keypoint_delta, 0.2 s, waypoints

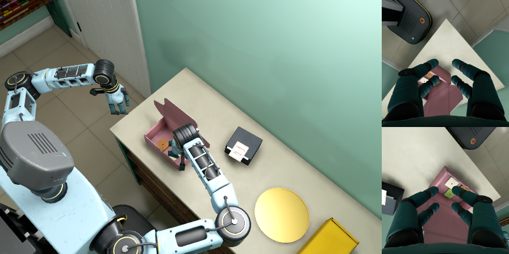R -26 1098 468, -7 98 17, -100 -8 4, 23, tips 18 -20 130, 19 20 131, -19 20 130, -19 -20 130. L -272 1093 659, 11 99 -5, 2 5 100, 24, tips 19 20 131, 19 -20 131, -19 -20 131, -19 20 131. Base. Camera 1270, 0 89 46, 100 -1 0

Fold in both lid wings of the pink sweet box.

R519486498485499514495499499t500500500i500499500m500499500r500501500 L507489516519498489507498499t500500499i500500500m500500500r500500500 B500500500
